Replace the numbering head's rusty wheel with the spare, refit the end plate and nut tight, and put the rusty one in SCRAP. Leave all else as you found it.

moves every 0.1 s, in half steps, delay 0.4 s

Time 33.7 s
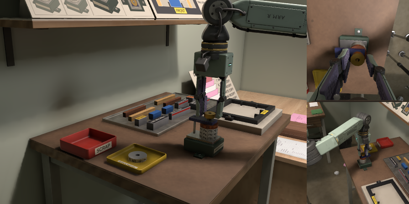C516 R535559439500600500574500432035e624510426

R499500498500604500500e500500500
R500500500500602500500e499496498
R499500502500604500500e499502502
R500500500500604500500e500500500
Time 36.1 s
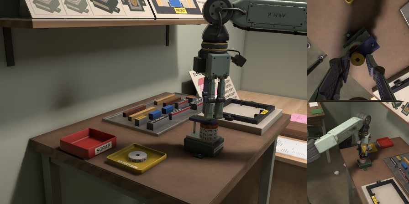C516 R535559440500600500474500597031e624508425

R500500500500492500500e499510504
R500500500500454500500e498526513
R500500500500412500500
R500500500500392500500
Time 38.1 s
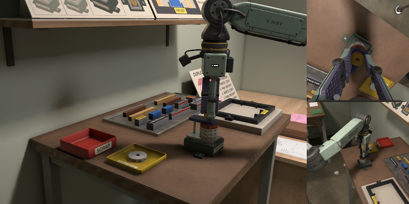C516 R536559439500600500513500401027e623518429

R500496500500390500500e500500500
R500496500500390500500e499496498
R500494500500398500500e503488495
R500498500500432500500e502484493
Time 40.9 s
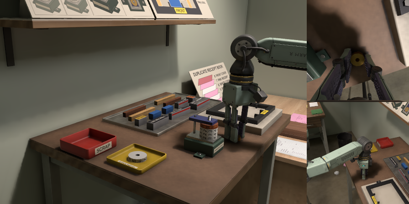C516 R559582458500600500586500552031e641529422

R500484500
R500466500500498500507
R500440500500492500500
R498420499500484500500
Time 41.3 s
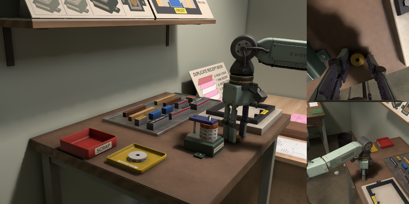C516 R559582458500600500586500551038e641529422

R488410493500478500500
R475410486500476500500
R452428472500474500500
R434454461499474498500
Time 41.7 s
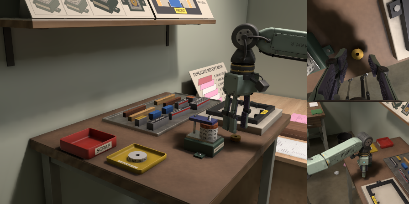C516 R558570458500600500582500557045e640524422

R420480453499476498500
R417496451500476500500e440484524
R424512455500476500500
R439524464500480500500
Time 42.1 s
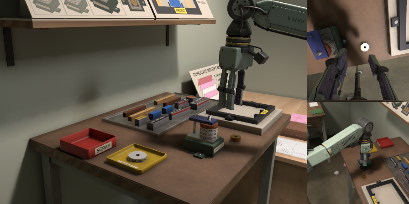C516 R549555452500600500570500571045e632517424

R465534479499488502500
R490538493
R500530500
R500518500
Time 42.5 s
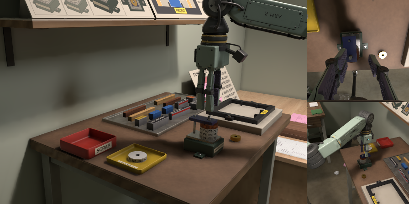C516 R533557443501600500557499582045e620515429

hold
hold
hold
R501500502500500500460
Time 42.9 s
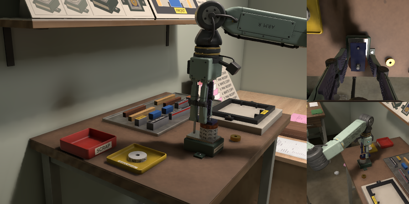C516 R532563442500600500556500583045e620519431

R500500500500500500460
R500500500500500500460
R500500500500500500461
hold
hold
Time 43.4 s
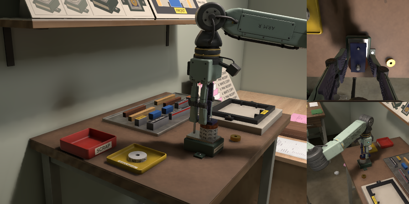C516 R532563442500600500556500583042e620519431

hold
hold
hold
hold
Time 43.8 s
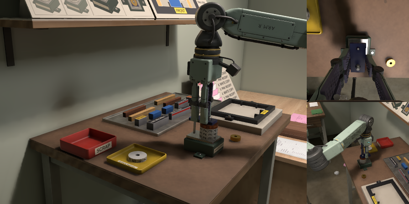C516 R532563442500600500556500583031e620519431

R500490500
R500480500
R500472500
R501468504
R508468527500502500500
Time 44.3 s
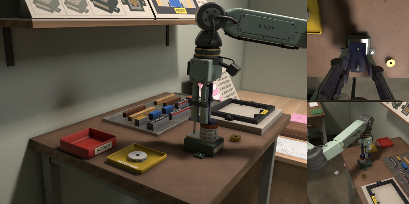C516 R532562442500600500556500583031e620519431

R514474554499504498500
R521484579500506500500
R525498593502504499500
R525524593502504499500e501512504
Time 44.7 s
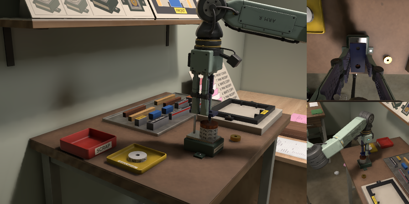C516 R532556444500600500556500583031e619516430

R521550579502506499500
R515578558502506499500
R509592531502506499500
R504594513
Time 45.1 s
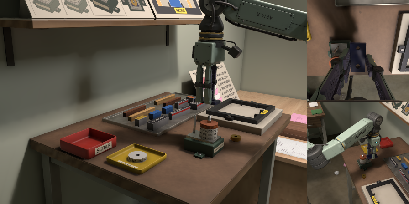C516 R537556462500600499559501581031e619518431

R501580504502504501500
R499554498
R499532498
R500516500
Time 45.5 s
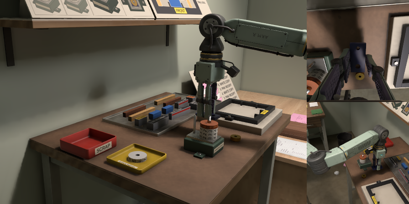C516 R540574471501600500562500578031e620526433

R500508500498500501510
hold
R500500500500500500500
hold
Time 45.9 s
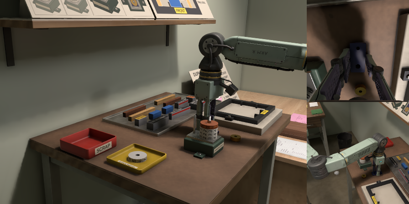C516 R539583471500600501563500577031e621531433

hold
hold
R500484500
R500466500500500500515
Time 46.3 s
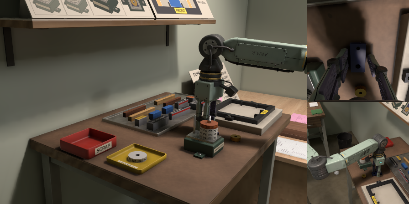C516 R539583471500600500563500577041e621531433

R499438498500498500500
R499420498500496500500
R499406488500496500500
R497408474500496500500
R493428448499494498500
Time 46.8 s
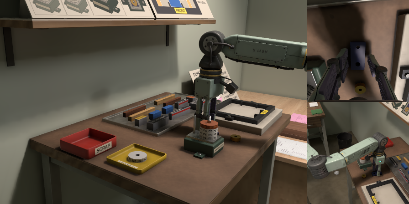C516 R540578471500600500563500577042e621528433

R490450424499494498500
R488476408500494500500
R488496403
R491512411498496501500
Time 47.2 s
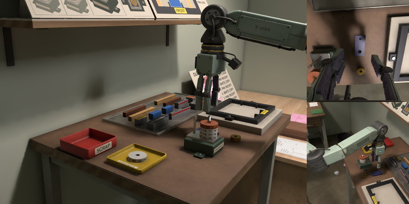C516 R539559467500600501561500579056e620518431

R491524428498496499500
R494536458
R498542486498498501500e507514502
R499538498
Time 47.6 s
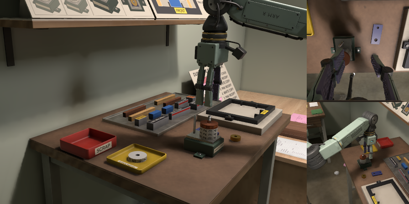C516 R537554447500600501558499582056e623516429

R500528500
R500516500
R500510500
hold
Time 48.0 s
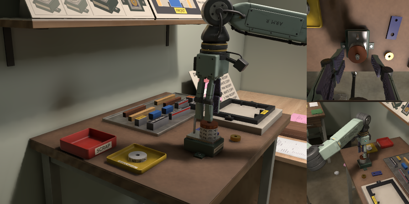C516 R536562440500600501556499583056e624518429

R500502500
R500500500500500500460
R500500500500500500460
R500500500500500500460
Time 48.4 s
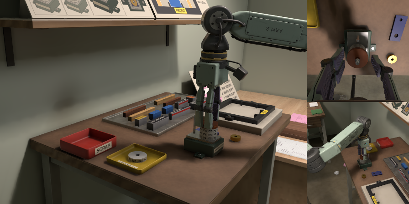C516 R536565440500600500556500583056e624520429

R500500500500500500460
R500500500500500500460
R500500500500500500490
R500500500500500500490
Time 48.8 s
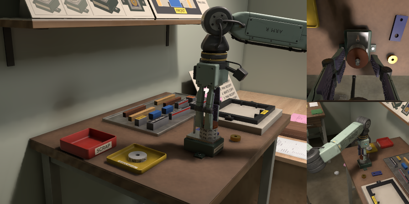C516 R536565440500600500556500583047e624520429

R500500500500500500490
hold
hold
R500486500
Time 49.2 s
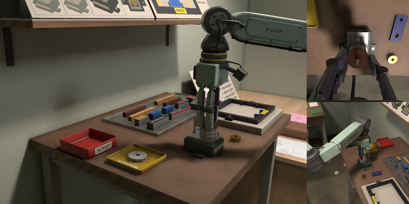C516 R535565440500600500556500583043e624520429

R500470500
R500458500
R496456499
R469464501503500503500
R437472500506498507500
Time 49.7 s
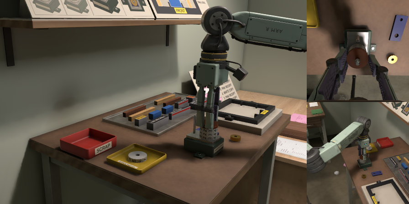C516 R535563440500600500556500583043e624518429

R408484498507496510500
R393494496508498514500
R387500498511498516500
R385500498511496516500e424492510
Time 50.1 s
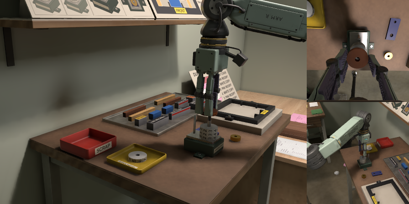C516 R531555440498600502556500583043e618514430

R385504498511496516500
R386506496511498516500
R389510497511498516500
R389516497511496516500
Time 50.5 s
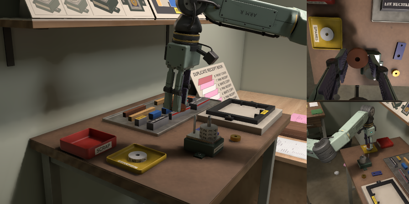C516 R508554439489599508554499584043e601513433

R387524498511496516500
R393534498511496516500
R412546499510498512500
R431556499507498510500
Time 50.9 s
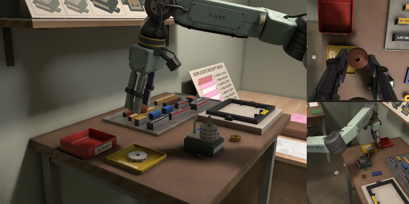C516 R484555439479597514552498585043e583514434

R458552500506496507500
R485536500
R500518500
hold
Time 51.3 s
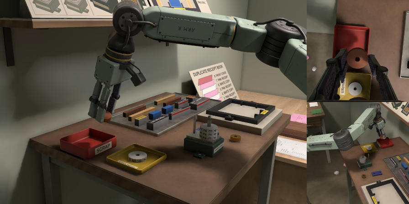C516 R463564438471594520550497586043e569519433

R500500500
hold
R500502500
R498516499
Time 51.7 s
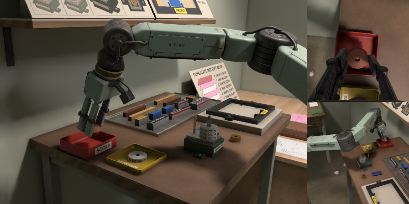C516 R460570438469592522549496587043e569521434

R495532497498500499500
R495540497497500497500
R498538499
R500526500499500498500
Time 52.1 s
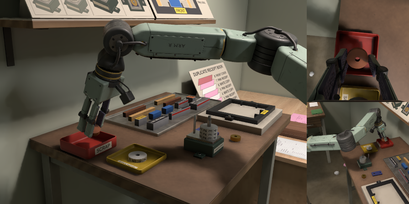C516 R459571438469593522549496587043e568522434

R502514499499500498510
hold
hold
R500500500
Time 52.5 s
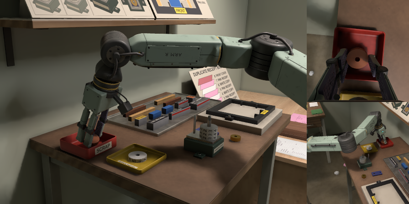C516 R459579438470593520549497587043e567525435

hold
hold
R500490500
R500478500
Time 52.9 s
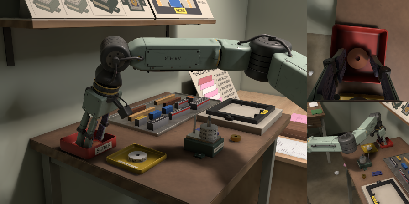C516 R459580438471594520549497587053e566525435

R500462500
R506454498499500498503
R535454486493502492500
R570460469485506484500
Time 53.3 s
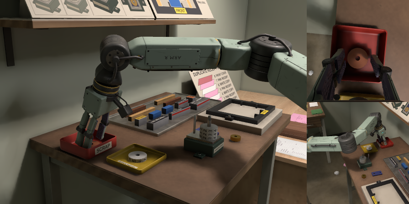C516 R459578438471594520549497587053e566524434

R595476460480506475500
R602494458479506471500
R600508458481508472500
R591516461482508474500
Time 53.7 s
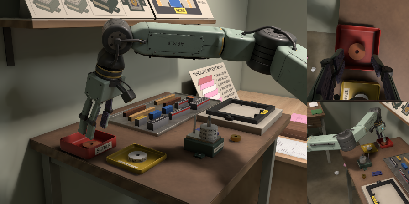C516 R466568434477596515551498586056e570519434

R557522475489508482500
R526526488493506490500
R509518495496504495500
hold
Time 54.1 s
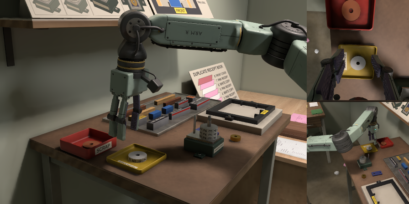C516 R487569426496600503555500584056e579517435

hold
hold
R498524499
R496546495
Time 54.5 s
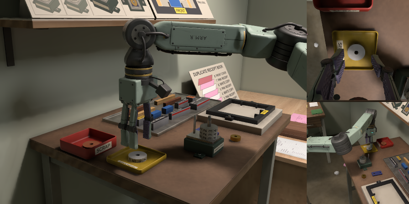C516 R490572424500600500557500582056e580519435

R497544497
R499530498
R500518500
R500510500
R500504500
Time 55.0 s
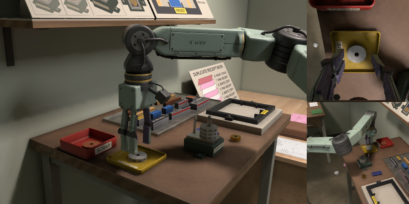C516 R490579424500600500557500582056e579522436

hold
R500500500500500500460
R500500500500500500460
R500500500500500500460
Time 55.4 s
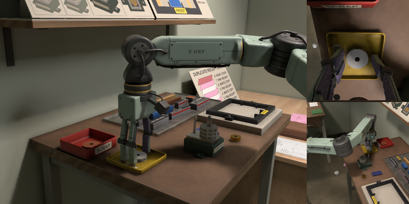C516 R490582423500600500557500582056e579523437

R500500500500500500460
R500500500500500500490
R500500500500500500490
R500500500500500500490
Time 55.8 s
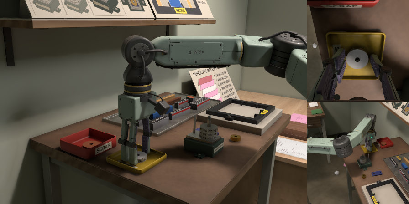C516 R490582423500600500557500582045e579523437

hold
hold
hold
hold
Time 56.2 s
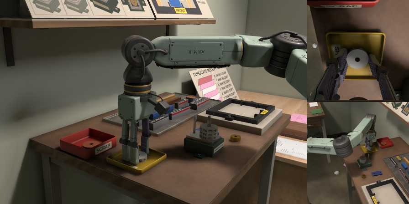C516 R490582424500600500557500582043e579523437

R500484500
R502466499
R504438501
R512418505
R528412511
R547420518
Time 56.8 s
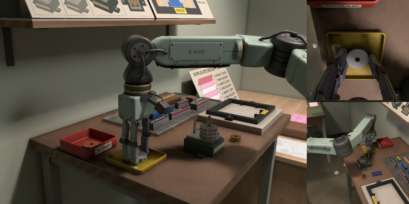C516 R490580423500600500557500582043e579522436

R566436525
R579452529500498500500
R586470531
R593482533
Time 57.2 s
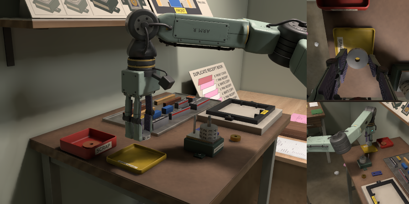C516 R494563425500600500557500582043e585514434

R593494533e586504489
R593500533e585508485
R588504531e578514483
R572506527e563518486
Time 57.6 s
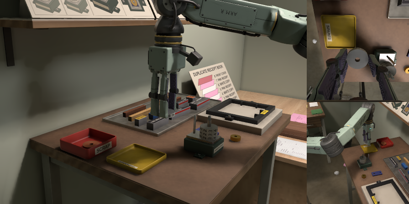C516 R512554431499600501556500583043e603513433

R545510518e539512491
R524512510499498498500
R509510502
hold
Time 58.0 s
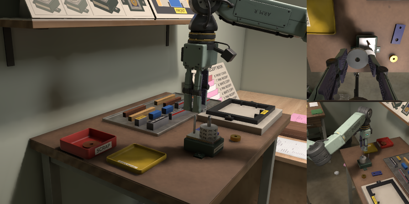C516 R531554438499600500556500583043e620516430

hold
hold
R498508501
R500520500
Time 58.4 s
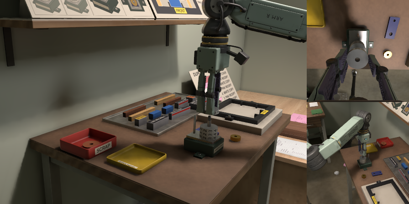C516 R536556440500600500556500583043e623517429

R500526500
R500526500
R500528500
R500526500
R500520500
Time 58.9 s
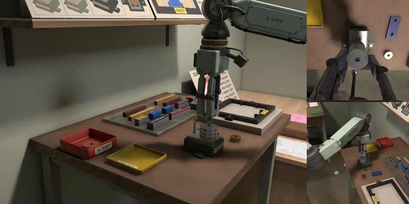C516 R536559440500600500556500583043e623519430

R500512500
hold
R500500500
hold
